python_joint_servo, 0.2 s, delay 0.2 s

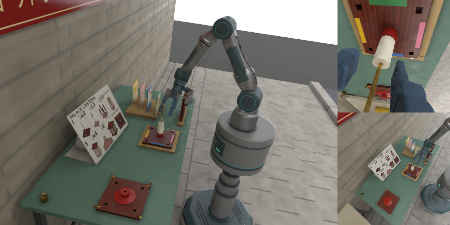R joints 40 28 127 56 40 -139, 437 -170 170, 34 41 -85, -77 64 0, 49. Torso joints 236. Base. Camera 847 1110 985, -26 -82 -51, -96 24 11
arm.servo_j([0.702, 0.482, 2.217, 0.969, 0.703, -2.420])
arm.gripper.move(0.049)
torso.move(0.236)
base.move(0.000, 0.000, 0.000)

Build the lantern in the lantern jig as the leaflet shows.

arm.servo_j([0.821, 0.323, 2.164, 0.479, 0.794, -2.172])
arm.gripper.move(0.040)
